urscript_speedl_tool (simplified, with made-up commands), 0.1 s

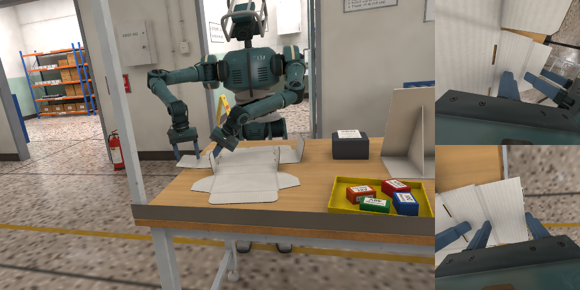R -166 391 1189, 9 100 -2, -99 9 12, 73. L -65 398 1173, -60 80 7, -79 -60 11, 0. Base. Camera 414, -3 28 96, 99 11 0

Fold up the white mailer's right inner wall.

right: speedl(in_tool([-0.002, -0.004, -0.002, 0.05, 0.00, 0.02]), a=5)
right: rq_move(89)
left: speedl(in_tool([0.000, 0.000, 0.000, 0.00, 0.00, 0.00]), a=5)
left: rq_move(255)
set_base([0.000, 0.000, 0.00])
